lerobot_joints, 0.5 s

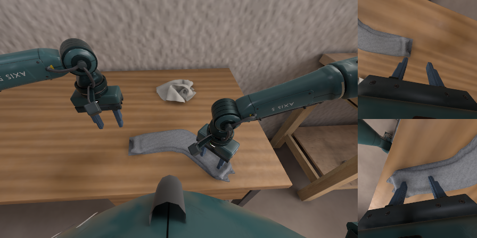R joints 100 34 -123 119 -97 62 -49, 361 -125 824, 1 0 -100, 72 70 1, 56. L joints 93 47 -93 108 -88 88 -115, 437 190 932, -1 0 -100, -7 100 0, 49. Torso joints 364. Base. Head -3 47. Camera 109 -4 1292, 68 -3 -73, -5 -100 0
{"right_j1.pos": 100.1, "right_j2.pos": 33.6, "right_j3.pos": -123.2, "right_j4.pos": 119.3, "right_j5.pos": -96.8, "right_j6.pos": 61.6, "right_j7.pos": -49.2, "right_grip.pos": 51, "left_j1.pos": 92.8, "left_j2.pos": 47.1, "left_j3.pos": -93.2, "left_j4.pos": 108.1, "left_j5.pos": -88.1, "left_j6.pos": 88.4, "left_j7.pos": -114.8, "left_grip.pos": 44, "t1.pos": 364.2, "forward.pos": 0.0, "left.pos": 0.0, "turn_left.pos": 0.0, "pan.pos": -2.9, "tilt.pos": 46.9}

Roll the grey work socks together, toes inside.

{"right_j1.pos": 99.4, "right_j2.pos": 33.3, "right_j3.pos": -123.5, "right_j4.pos": 118.9, "right_j5.pos": -97.5, "right_j6.pos": 61.2, "right_j7.pos": -49.0, "right_grip.pos": 41, "left_j1.pos": 92.8, "left_j2.pos": 47.1, "left_j3.pos": -93.2, "left_j4.pos": 108.1, "left_j5.pos": -88.1, "left_j6.pos": 88.4, "left_j7.pos": -114.8, "left_grip.pos": 44, "t1.pos": 364.2, "forward.pos": -0.1, "left.pos": 0.0, "turn_left.pos": 0.0, "pan.pos": -2.8, "tilt.pos": 46.9}
